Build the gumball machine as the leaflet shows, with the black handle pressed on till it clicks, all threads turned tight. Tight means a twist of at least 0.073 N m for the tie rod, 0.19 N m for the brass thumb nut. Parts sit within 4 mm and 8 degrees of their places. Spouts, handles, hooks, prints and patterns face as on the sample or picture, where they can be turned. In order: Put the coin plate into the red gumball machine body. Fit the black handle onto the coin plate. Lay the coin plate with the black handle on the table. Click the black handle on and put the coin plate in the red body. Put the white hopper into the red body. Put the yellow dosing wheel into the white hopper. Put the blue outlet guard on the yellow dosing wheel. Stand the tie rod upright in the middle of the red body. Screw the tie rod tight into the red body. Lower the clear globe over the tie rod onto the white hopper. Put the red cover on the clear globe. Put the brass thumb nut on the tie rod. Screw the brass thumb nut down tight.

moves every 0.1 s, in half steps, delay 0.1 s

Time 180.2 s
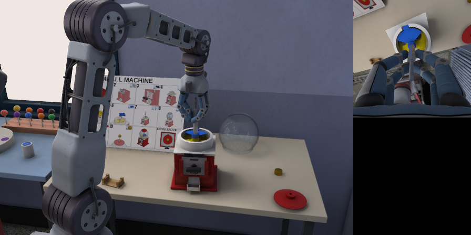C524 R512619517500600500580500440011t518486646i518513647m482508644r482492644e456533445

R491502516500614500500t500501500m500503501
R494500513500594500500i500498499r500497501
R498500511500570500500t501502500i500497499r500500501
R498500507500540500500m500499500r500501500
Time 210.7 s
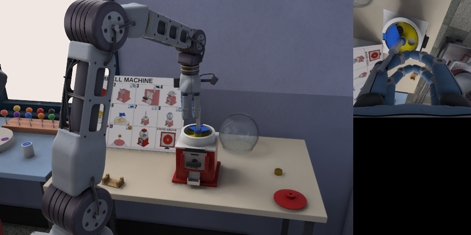C524 R510620520500600500505500400000t518490646i518505644m482507644r482493645e456533446

R503500503500528500500
R505502507500546500500
R505502509501558502500
R505502507501554502500t500499500
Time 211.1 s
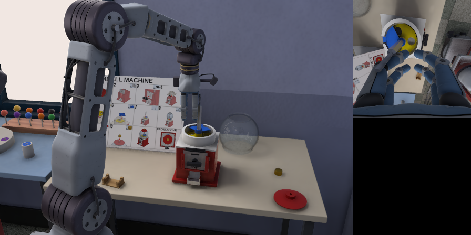C524 R510620521501600500487500401010t518487647i518512646m482512647r482488647e456533447

R506504504498542501500
R505504502498524501500t500500499
Rt500501499
hold
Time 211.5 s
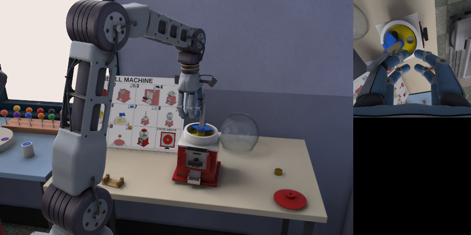C524 R510620523501600500458500409010t518486647i518512646m482512647r482488647e457533448

hold
Rt501496500i500504500m500504500r500496500
R504504499501498502500t501492500i500507500m500507500r500494500
R504502499501496502500t500491501i500506500m500506500r500494500
R502502499t500491501
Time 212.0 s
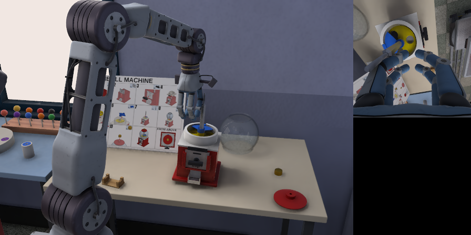C524 R510620522501600500458501409013t519486646i518515646m482515647r482485647e457533448

R502500499498496501500
R501500497498492501500
R500500496500476500500t500501500
R499500492501454502500t500501500
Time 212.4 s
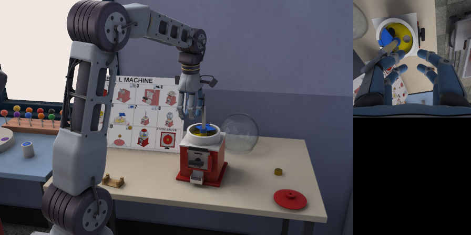C524 R510620522500600500463500407025t519477647i518519647m482519647r482481647e457533448

R498500488501426502500t500503500
R499502485500404500500
R503500484500392500500t500502500
R507500485500390500500
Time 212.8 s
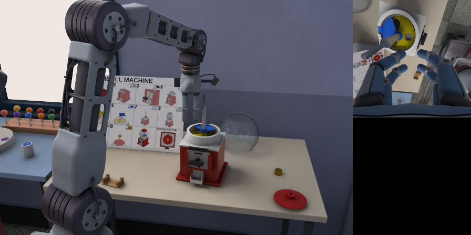C524 R510620520500600500507500400023t519480647i518519647m482519647r482481647e456533446

R510500486500390500500
R510500488500390500500
R513500489500390500500
R514500491500390500500
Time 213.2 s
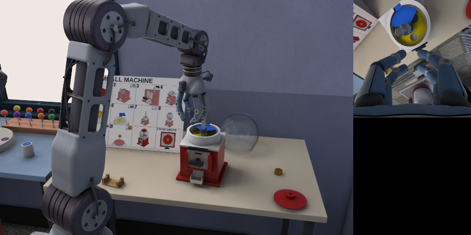C524 R512620517500600500581500441022t519481647i518519647m482519647r482481647e456533445

R515500494500390500500
R516500498500390500500
R518500502500390500500
R517500504498390501500
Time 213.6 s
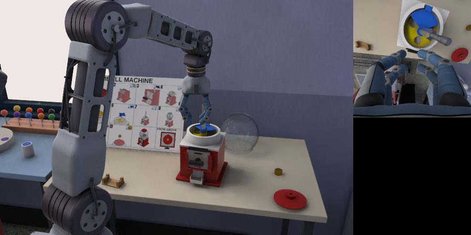C524 R515620516500600500599500514022t519481647i518519647m482519647r482481647e458533445

R516500509498390501500
R512500510501394502500
R508500510501412502500
R503500509500434500500
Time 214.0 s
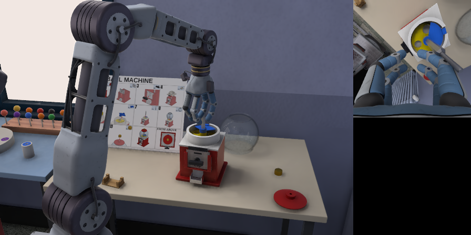C524 R518620517500600500563500578022t519481647i518519647m482519647r482481647e460534447

R500500506500462500500
hold
hold
hold
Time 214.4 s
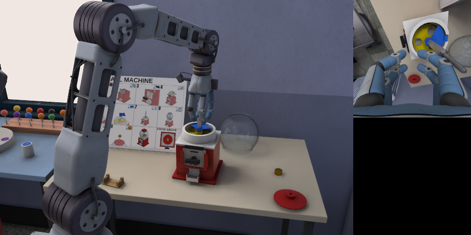C524 R519620518499600500544500590022t519481647i518519647m482519647r482481647e461534448

R498500501499502498500t500503500i500497500m500496500r500504500
Rt500503499i500496498m500495498r500505498
R498500501499504498500t500514495i500480492m500480492r500520492
R497500499500504500500t500524488i500465481m500466481r500535481
Rt500530482i500460473m500460472r500540472
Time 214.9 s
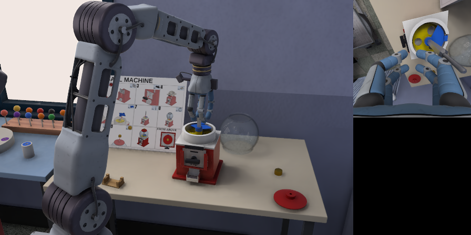C524 R519620519500600500546500589002t519490644i518508642m482507643r482493643e460534448

R499500498500506500500t500521488i500472482m500469480r500531480
R499502498500522500500t500492504i500513506m500510505r500489505
R496500495500544500500t500491504m500511505
R493500492500570500500i500513506m500511504r500489504
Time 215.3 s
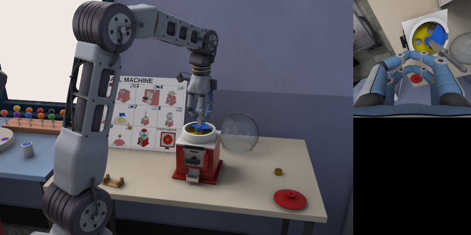C524 R518620518500600500551500586000t519492643i518503641m482505643r482495643e460534448

R488500490500592500500
R486500492500602500500i500502501m500502501r500498501
R485500495500604500500
R486500497500604500500t500501500
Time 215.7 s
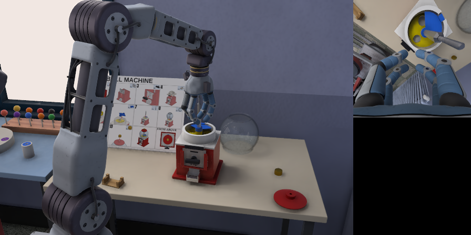C524 R516620516500600500590500543015t519484646i518515647m482516646r482484647e458533446

R485500499500604500500m500499500r500501500
R484500502499604498500
R485500506500604500500i500499500m500499500r500501500
R486500507500604500500
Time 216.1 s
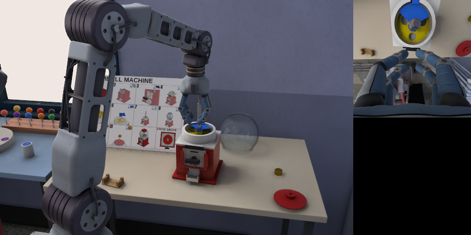C524 R513620516500600500596500472014t519485646i518515647m482515647r482485647e457533445

R489500511500604500500
R490500512500604500500
R492500514500602500500
R494500513500584500500
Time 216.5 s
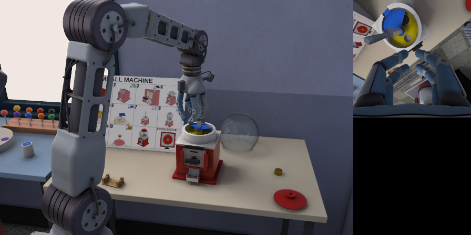C524 R511620518500600500553500415013t519485646i518514647m482515647r482485647e456533445

R497500510500562500500
R500500504500534500500
hold
R500500500500502500500
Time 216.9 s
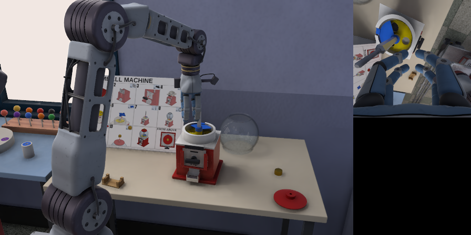C524 R510620520500600500509500400013t519485646i518514647m482514647r482485647e456533446

hold
Rt500501500i500498500m500498500r500502500
R500500500500502500500t500502499i500495498m500495498r500505498
Rt500510496i500485493m500485493r500516493
R501500502500502500500t499500500i500499500m500499500r500501500
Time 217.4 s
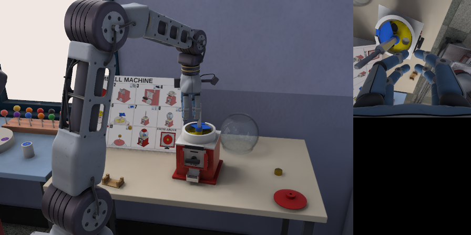C524 R510620520500600500508500400004t519488645i518509645m482509645r482491645e456533446

R501500502500504500500t500505498i500492497m500492497r500508497
Rt500496503i500507504m500506503r500494503
R500500500500506500500t500498502r500495502
R501500502500516500500
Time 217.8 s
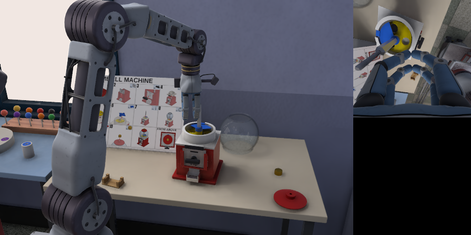C524 R510620520500600500505500400005t519488646i518510646m482510646r482490646e456533446

R500500504500528500500i500503501
R501500508500546500500i500501500
R501500508500558500500
R503500507500554500500
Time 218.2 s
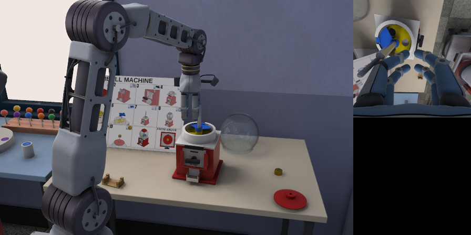C524 R510620522500600500476500403008t518488647i518512647m482513647r482488647e457533447

R505502507500540500500
R504502505500522500500t500499500
R503502501498510501500
Rt500499500
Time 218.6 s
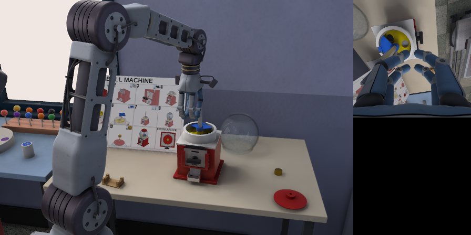C524 R511620522500600500458500409009t518488647i518512647m482513647r482488647e457534448

R500500500
R498500501500498500500t500499500i500502500m500501500r500498500
R494500502500494500500t500495500i500505500m500505500r500495500
R488500502500490500500t500491500i500508500m500508500r500492500
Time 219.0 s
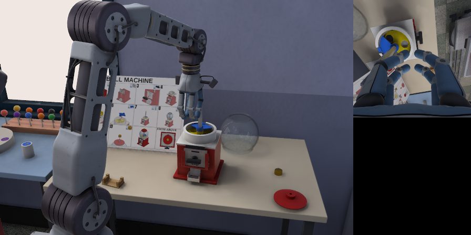C524 R510620522500600500459500409011t518487647i518514647m482514647r482486647e457534448

R476500505500482500500t500487500i500509500m500509500r500491500
R466498506500474500500t500488500
R472498506500462500500t500491499
R487498505500456500500t500500499
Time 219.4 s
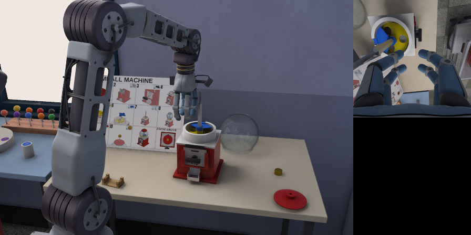C524 R505620523500600500475500403033t518473646i518522647m482522647r482478647e455533447

R500498506500448500500t500504500
R505498507500442500500
R509498507501440502500
R508496505501440502500
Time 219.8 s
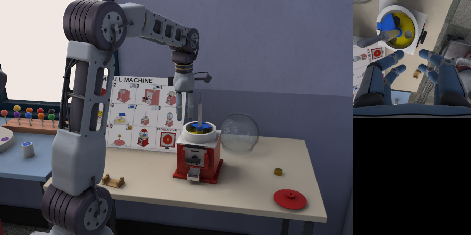C524 R505620524500600500509500400030t518476646i518523647m482523647r482477647e455533447

R508498505500444500500
R508498504500452500500
R508498505500462500500
R511498507500472500500
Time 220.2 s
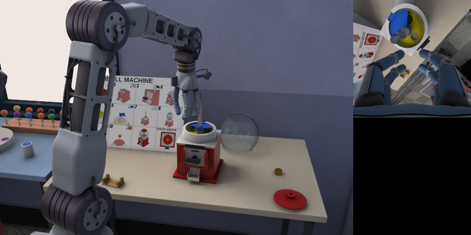C524 R507619526500600500547500412030t518477646i518523647m482523647r482477647e457534449

R518500513500482500500
R525500516500492500500
R528500517
R527500515
